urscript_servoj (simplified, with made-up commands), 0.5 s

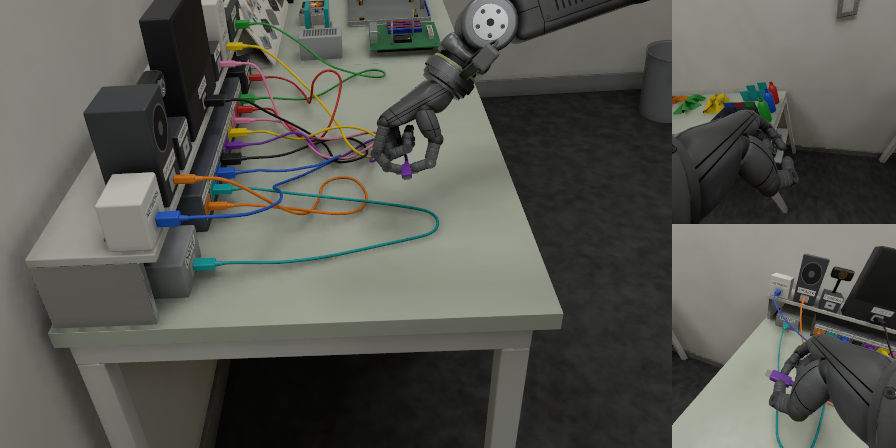R joints -55 36 40 107 82 -36 4, 276 -488 889, 24 42 -87, 86 -50 -1, 3, tips 16 28 90, 16 48 92, 5 38 52, -9 36 47, -18 35 43. L joints 132 12 146 127 -70 -58 -120, 420 304 1042, 4 -50 -87, -100 -9 1, 4, tips 15 -27 91, 15 -51 92, 6 -36 62, -8 -34 56, -18 -33 50. Torso joints 821. Base. Camera 630 117 1317, -32 -75 -58, -90 43 -6
right: servoj([-0.9526, 0.6285, 0.7039, 1.8700, 1.4284, -0.6258, 0.0666])
right: rq_move(246)
right: set_thumb([0.016, 0.028, 0.090])
right: set_index([0.016, 0.048, 0.092])
right: set_middle([0.005, 0.038, 0.052])
right: set_ring([-0.009, 0.036, 0.047])
right: set_little([-0.018, 0.035, 0.043])
left: servoj([2.3104, 0.2171, 2.5564, 2.2133, -1.2171, -1.0207, -2.0889])
left: rq_move(243)
left: set_thumb([0.015, -0.027, 0.091])
left: set_index([0.015, -0.051, 0.092])
left: set_middle([0.006, -0.036, 0.062])
left: set_ring([-0.008, -0.034, 0.056])
left: set_little([-0.018, -0.033, 0.050])
set_torso([0.821])
set_base([0.000, 0.000, 0.0000])

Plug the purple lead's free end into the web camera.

right: servoj([-0.6187, 0.4159, 0.7720, 2.0109, 0.5647, -0.9315, 0.9428])
right: rq_move(255)
right: set_thumb([0.020, 0.052, 0.073])
right: set_index([0.021, 0.026, 0.073])
right: set_little([-0.018, 0.035, 0.042])
left: servoj([2.3076, 0.2184, 2.5577, 2.2120, -1.2153, -1.0211, -2.0908])
set_torso([0.822])
set_base([0.000, 0.000, -0.0002])
